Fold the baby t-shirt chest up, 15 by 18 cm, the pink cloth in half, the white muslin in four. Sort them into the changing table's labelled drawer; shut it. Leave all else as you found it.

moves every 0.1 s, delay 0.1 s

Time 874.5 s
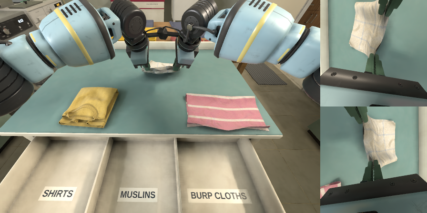C548 R517575370483590541500458591004e581532295 L486574370514590541501541409002e423536295 E500548

L500499499501501500500
hold
L500501500500500500500
hold
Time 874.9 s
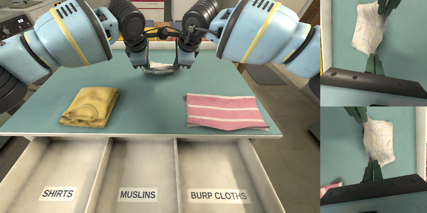C548 R517574369483589543500456590004e583531294 L486573369514589543500544410002e422536295 E500548

R500499499 L500500500
R500495497 L500495498
R499489495 L499489495
R499485493 L499484493
R499483492 L499483492
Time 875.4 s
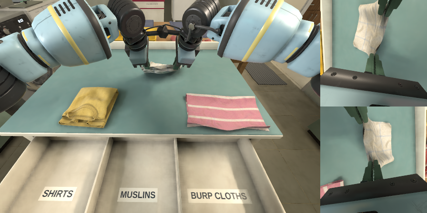C548 R516572368483589543500456590004e583530294 L486571368514589543500544410002e421535295 E500548

R499481491 L499481491
R499481489 L498480490e494487497
R499479488 L498480488
R498480486 L498480486
